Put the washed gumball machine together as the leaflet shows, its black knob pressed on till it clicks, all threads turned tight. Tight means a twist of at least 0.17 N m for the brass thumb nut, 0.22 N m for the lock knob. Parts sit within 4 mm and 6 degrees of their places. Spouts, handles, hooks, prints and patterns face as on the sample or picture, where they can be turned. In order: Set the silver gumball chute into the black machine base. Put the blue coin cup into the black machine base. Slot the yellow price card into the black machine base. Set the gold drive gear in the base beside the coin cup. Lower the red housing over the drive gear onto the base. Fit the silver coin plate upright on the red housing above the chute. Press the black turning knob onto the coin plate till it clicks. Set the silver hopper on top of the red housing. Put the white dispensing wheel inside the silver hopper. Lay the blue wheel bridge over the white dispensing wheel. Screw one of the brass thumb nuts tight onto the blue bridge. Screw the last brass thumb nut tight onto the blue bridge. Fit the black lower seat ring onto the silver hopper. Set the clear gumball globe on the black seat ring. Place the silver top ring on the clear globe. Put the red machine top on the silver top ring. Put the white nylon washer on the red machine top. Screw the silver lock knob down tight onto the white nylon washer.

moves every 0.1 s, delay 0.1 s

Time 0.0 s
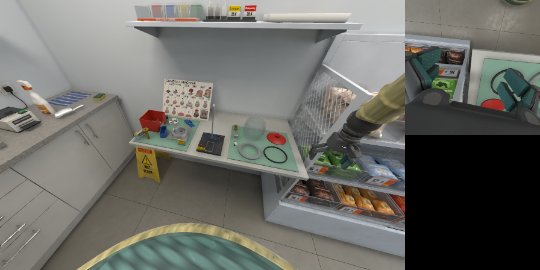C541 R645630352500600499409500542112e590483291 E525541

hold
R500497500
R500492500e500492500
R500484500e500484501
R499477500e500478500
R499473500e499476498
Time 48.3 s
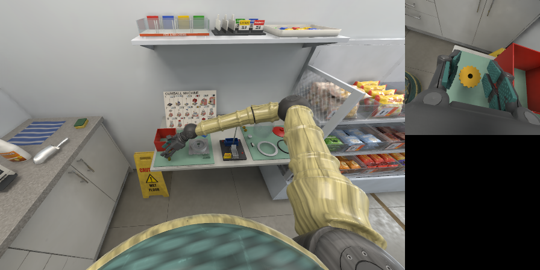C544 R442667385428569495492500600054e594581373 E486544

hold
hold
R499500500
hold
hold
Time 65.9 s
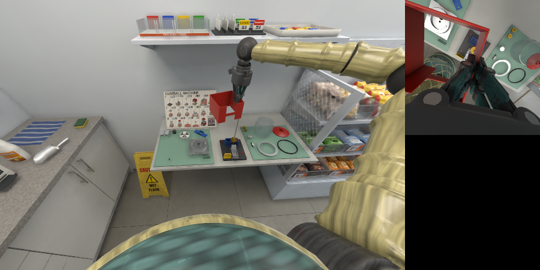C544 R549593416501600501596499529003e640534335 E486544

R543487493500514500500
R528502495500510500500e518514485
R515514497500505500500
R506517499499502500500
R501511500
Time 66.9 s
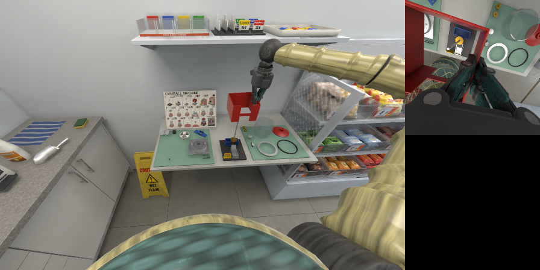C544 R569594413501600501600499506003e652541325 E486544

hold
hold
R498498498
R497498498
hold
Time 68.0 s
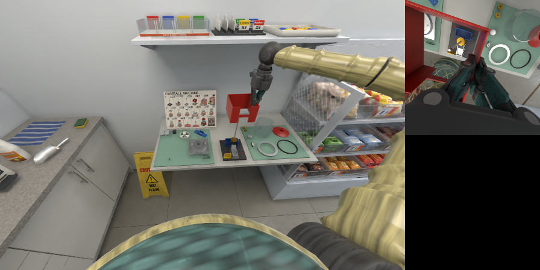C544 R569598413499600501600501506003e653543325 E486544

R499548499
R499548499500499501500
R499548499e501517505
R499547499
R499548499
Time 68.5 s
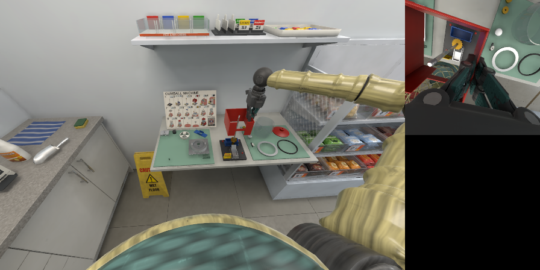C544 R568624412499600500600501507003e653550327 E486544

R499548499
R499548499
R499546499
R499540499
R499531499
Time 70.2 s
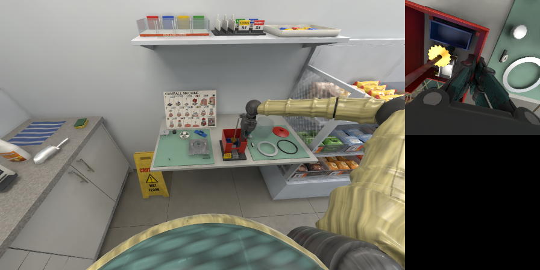C544 R569663412498600500600502507003e650560334 E486544

R499505499
R499505499
R499505499
R499505499
R499502499
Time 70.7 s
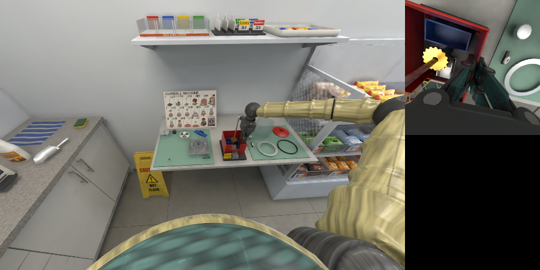C544 R569667412499600501600501507003e649561335 E486544

hold
R499499499500500501500
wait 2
R499500500500500500510
R499500500500500500505
hold
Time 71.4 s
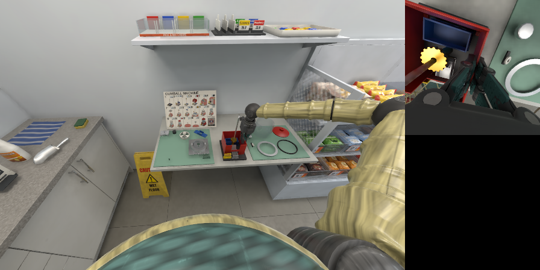C544 R569668412498600500600502507006e649561335 E486544

hold
R500498499
R499490499
R499480499
R499470500
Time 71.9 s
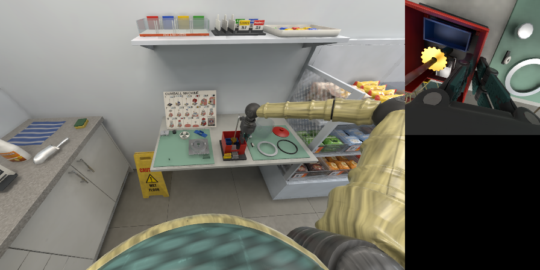C544 R569666412498600500600502507011e649561334 E486544

R500462500
R499451500
R498442500500499500500
R495436500500497499500e503485492
R493434501500496499500
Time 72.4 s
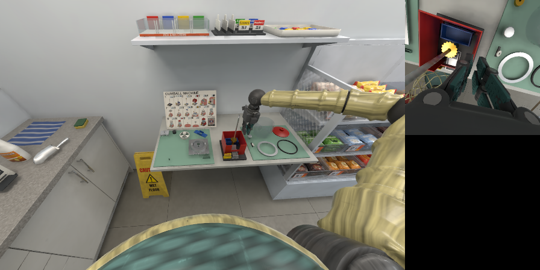C544 R568644412498600501600502507011e652555329 E486544

R490434502499495500500
R486435503499492500500
R476442505500485499500
R466454507500478499500
R455482509500472499500
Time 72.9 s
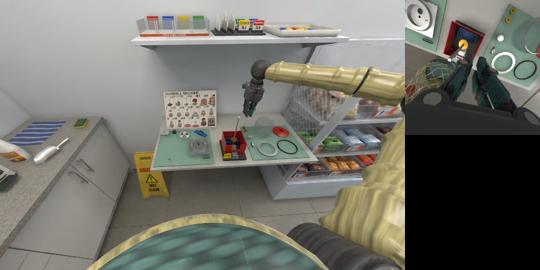C544 R562610414498600501598502522011e649544329 E486544

R450510510500469499500e468494531
R448528512501467500500
R448534512501466500500
R447534512501466500500
R446533512501466500500
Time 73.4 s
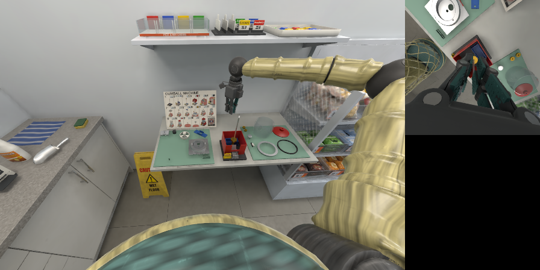C544 R536614419499600500570500571011e631540345 E486544

R445531513501466501500
R446529514501466501540
R447527515501466500540e454516530
R446525515501466500540
R445524516501466500540
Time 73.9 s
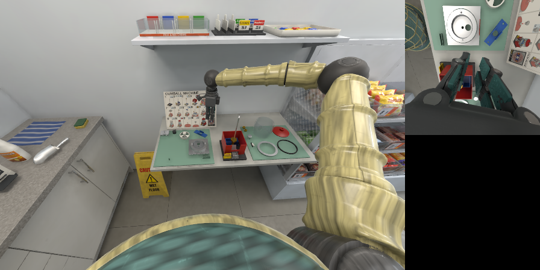C544 R508630426500600500515500599035e607545363 E486544

R444523516501466500523
R444523516501467500500
R444525515501467501500
R444526515501466501500
R443527515501466500500
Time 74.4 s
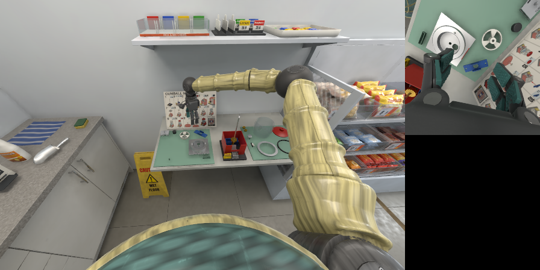C544 R479642435500600499454500589078e579554375 E486544

R442528514501466500500
R442529514501466500500
R443529514501466500500
R443529514501467501500
R443529513501467501500
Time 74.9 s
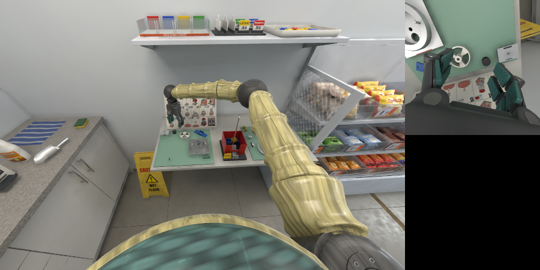C544 R448656442501600499410501544078e547569379 E486544

R446529512502469500500
R456525510502475500500
R469520507502482500500
R484515505502490501500
R495512502501496501500
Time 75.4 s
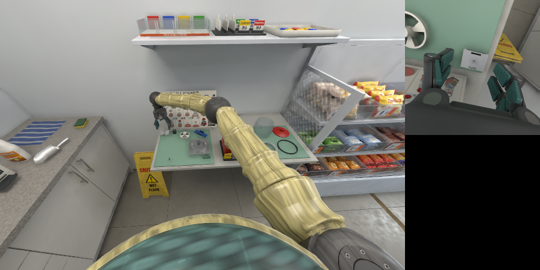C544 R424670447501600499400501496078e515585374 E486544

R500507501
hold
hold
hold
hold
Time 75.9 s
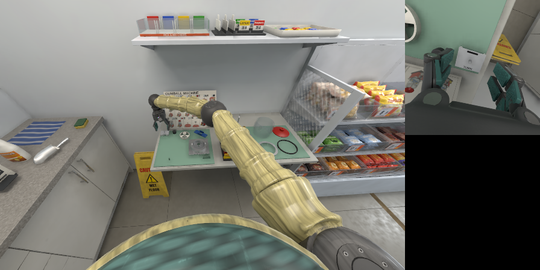C544 R422673448500600500400500492078e512587373 E486544

hold
R501500501
R502501501
hold
hold
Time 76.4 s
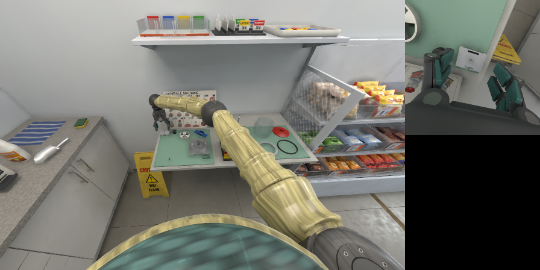C544 R422673448500600500400500492078e512587373 E486544

hold
R501508500
R502517500500501500500
R502523499
R501522500
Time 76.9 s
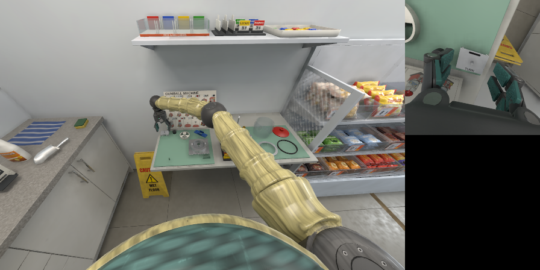C544 R423677448500600500400500493078e512589373 E486544

R500516500
R500510500
hold
hold
R500499500501500500476
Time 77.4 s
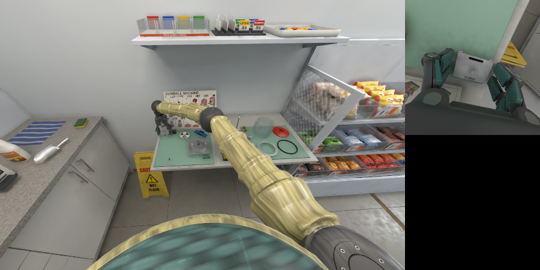C544 R423684448500600500400500493078e510594372 E486544

hold
hold
hold
hold
hold
R500490499
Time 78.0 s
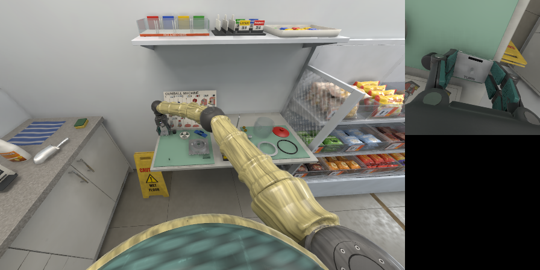C544 R423684448500600500400500493066e511594372 E486544

R502479499500501500500
R508468497502505500500
R514466493505510500500
R525473489508517501500
R534485485510523503500
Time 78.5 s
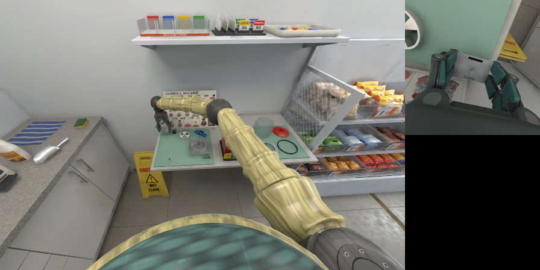C544 R426673447500600505400500501066e520584375 E486544

R540491482512527505500
R542492481513528507500
R543491479513529508500
R543491480513528509500
R543491481513528511500e548480496
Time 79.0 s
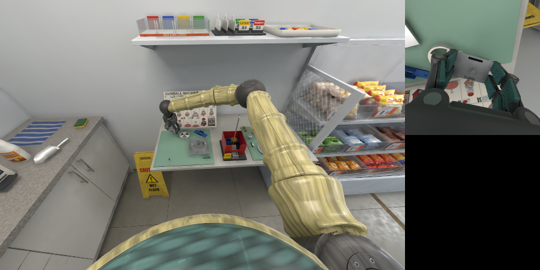C544 R447668438498596528412484546066e551566379 E486544

R543492481513528512500e550487494
R542492481513527514500e548494493
R542491481513526515500e548500492
R542492480513525516500e548508491
R542491481514525517500e550512489
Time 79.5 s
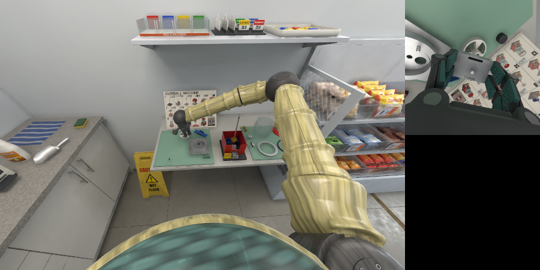C544 R470663428496585553451452573066e578559376 E486544

R542492481514524519500e551518487
R542492481513522521500e552522484
R542491481513521522500e550524482
R542492481513520522500e550529479
R542492482514519523500e547529477
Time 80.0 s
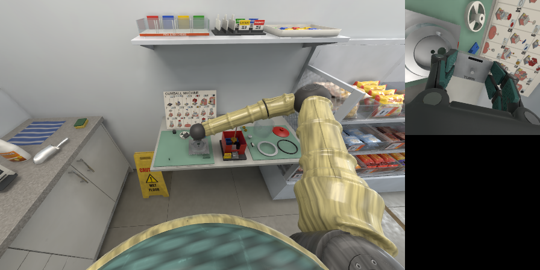C544 R492658417494568573505427568066e606569368 E486544

R542492482514518525500
R542490481514516526500
R543493480513515526500
R543492481514513527500
R542492482514512528500
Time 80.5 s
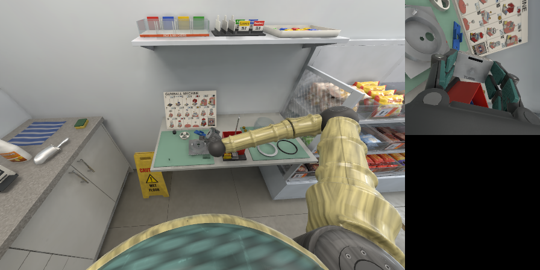C544 R515654407494545589558429540066e631584353 E486544

R542492481514510528500
R542492481513509529500e540519456
R543492481513507529500
R542492481513505529500
R538493483512504526500
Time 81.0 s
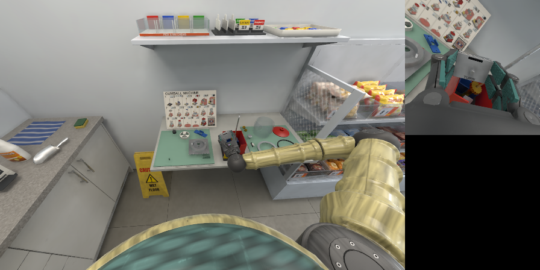C544 R538648397493520598593465513066e654592330 E486544

R531498485511503523500
R521509490508501516500
R512520495504500509500
R505519499
R501513500501501501500
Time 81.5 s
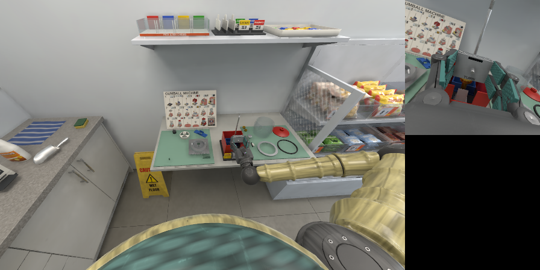C544 R553650391493501600600499507066e663595316 E486544

R500506500
hold
hold
hold
hold
hold
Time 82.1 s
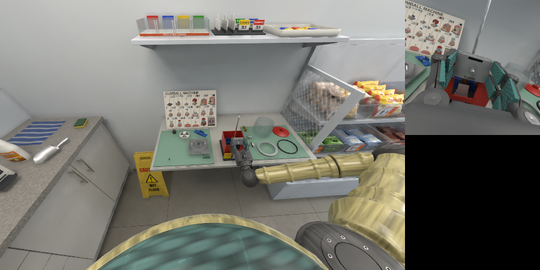C544 R553654391494501600600500506066e662596318 E486544

R498499499
hold
R498499499
hold
hold
hold
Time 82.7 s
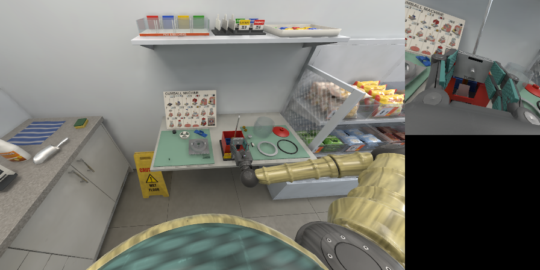C544 R553654390494501600600500506066e661596318 E486544

R500500501500499496500
R500501502499499494500
R499503501499500495500
R499504500500500497500
R499503499
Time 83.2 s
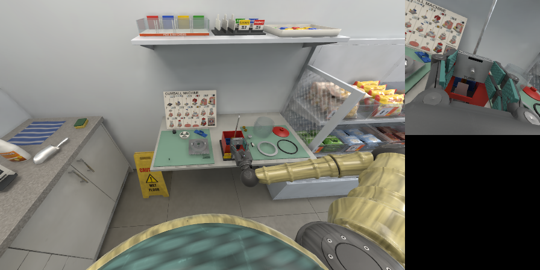C544 R553655391493502600600493507066e662596318 E486544

R500502499
R500503499
R499504500
R498503500500500501500
hold
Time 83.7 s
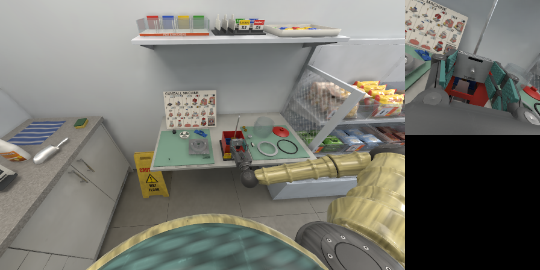C544 R552657391493502600600493507066e661597319 E486544

R499501499500500503500
R500502499500500504500
R500503499499500504500
R500504499499500504500
hold
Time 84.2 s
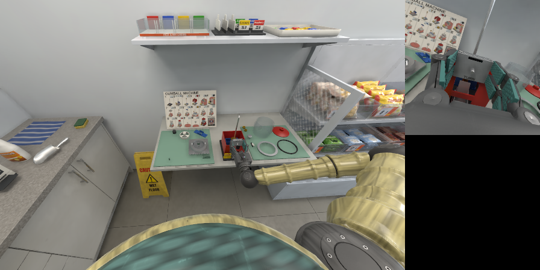C544 R553657391493500600600497507066e661597319 E486544

R500505499498500502500
hold
hold
R500501499
R500497499
R500493500
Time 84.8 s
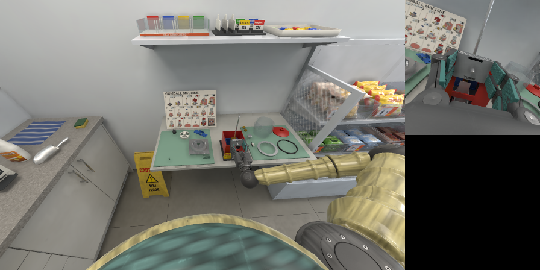C544 R553657391493501600600498507066e661597319 E486544

R500491500
R499494500
R499497500
hold
hold
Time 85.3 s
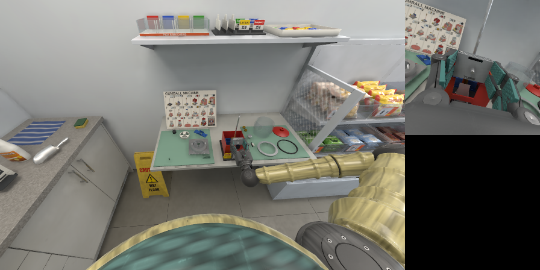C544 R553654391493502600600499507066e662596318 E486544

R499499500501500497500
R499499501501500494500
R499502502500500495500
R499504501500500497500
R499503498
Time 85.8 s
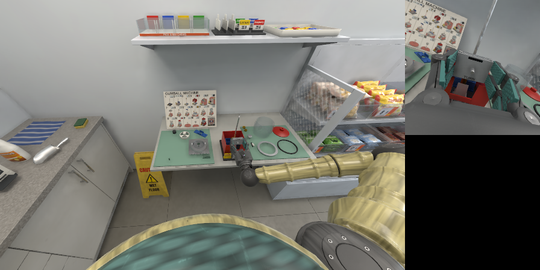C544 R553655391493502600600493507066e662596318 E486544

R499502497
R499502498
R499503500
R499503500
R499502500500500501500
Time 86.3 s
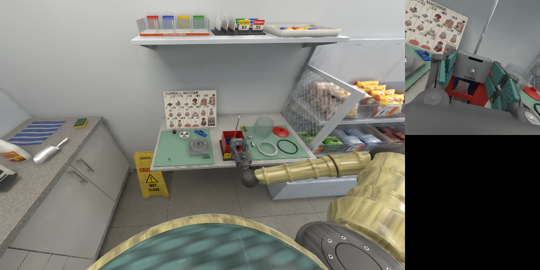C544 R552656391493502600599493507066e661596319 E486544

R499502500500500503500
R500502499500500504500
R500503499499500504500
R500504499499500504500
hold
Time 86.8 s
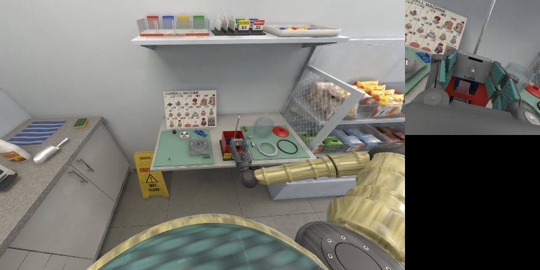C544 R553657391493501600600497507066e661597320 E486544

hold
R500500500
R500496500
R500493500
R500491500
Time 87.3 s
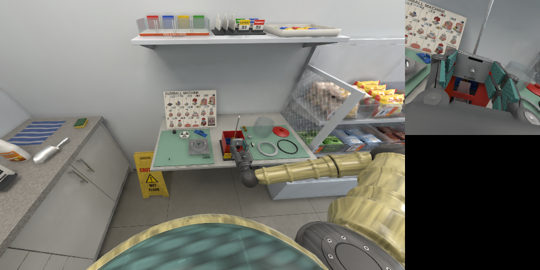C544 R553656391493502600600499507066e661596318 E486544

hold
hold
hold
R500499501500500497500
R499499502500500494500
R499501501500500495500e501503498
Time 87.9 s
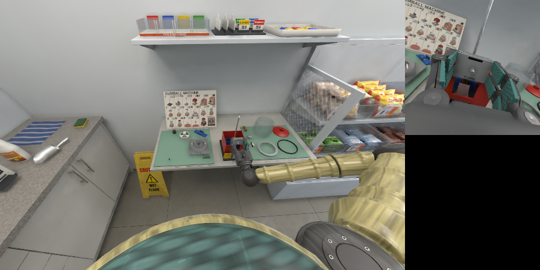C544 R553654391493502600600497507066e662595318 E486544

R499504500e500504499
R500503498501500499500
R499501498
R499501498
hold
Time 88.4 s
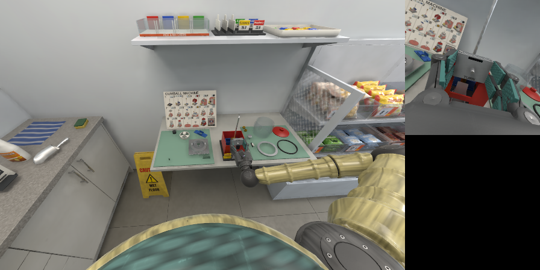C544 R553656391493502600599493507066e661597318 E486544

R500502499
R499503500
R499503500500500501500
R498502500500500502500
R499501499500500503500
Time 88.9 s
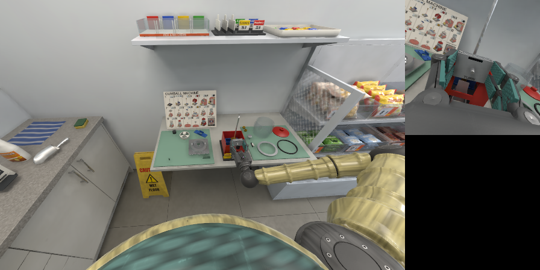C544 R553657391493502600600493507066e661597318 E486544

R500502499500500504500
R500503499499500504500
R500504499499500504500
hold
hold
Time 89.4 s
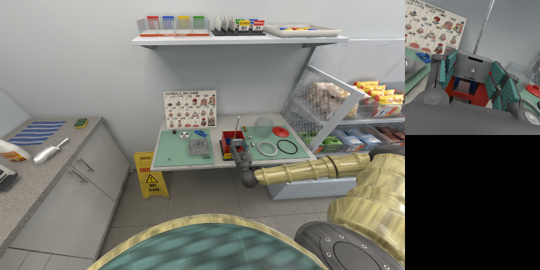C544 R553657391493500600600498507066e661598319 E486544

R500500500
R500496500
R499493500
R499491500
R499494500
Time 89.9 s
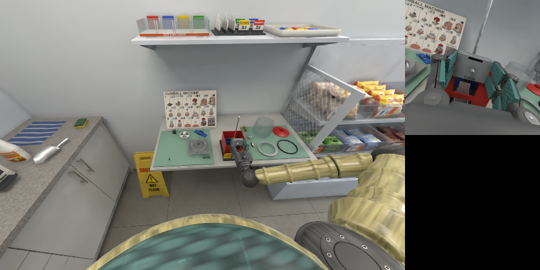C544 R553656391493502600600500507066e662597318 E486544

hold
hold
hold
hold
R499499501500500496500
R498500502500500493500
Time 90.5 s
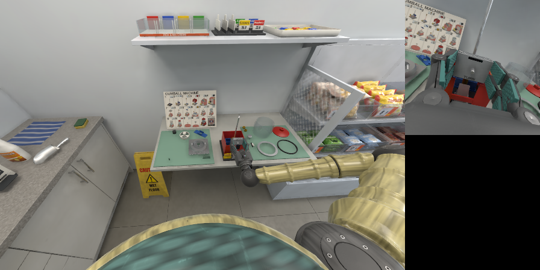C544 R553654391493502600600499507066e662596317 E486544

R498502502500500495500
R499504500
R499503498
R500501497
R500500497
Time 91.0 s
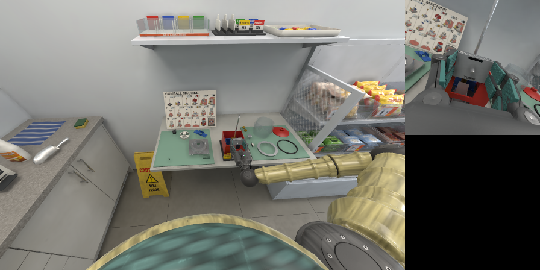C544 R552656391493502600600493507066e661597318 E486544

hold
R499501500
R499503501
R498503500
R498502500500500501500
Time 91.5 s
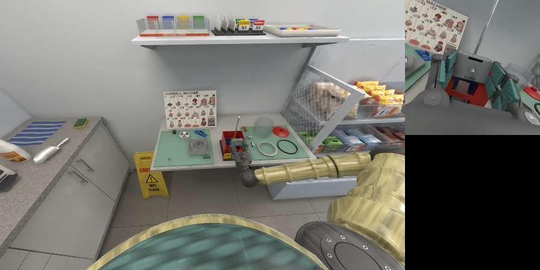C544 R552657391493502600600493507066e661597319 E486544

R499501500500500502500
R499502499500500504500
R500503499500500505500
R500504499499499505500
hold
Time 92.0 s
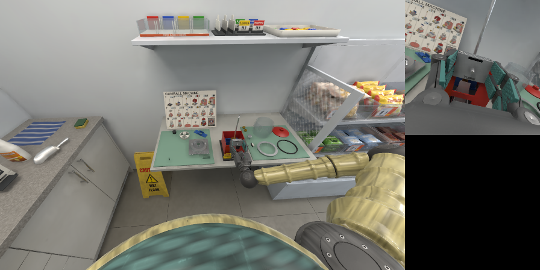C544 R552657391493500600600497507066e661598319 E486544

hold
R500500500
R500496500
R500493501
R500491501
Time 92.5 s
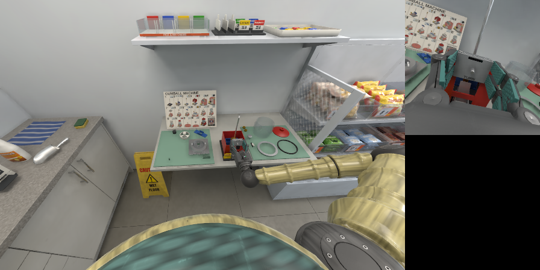C544 R553656391492502600600500508066e662597318 E486544

R500494500
hold
hold
hold
hold
R500500501500500496500
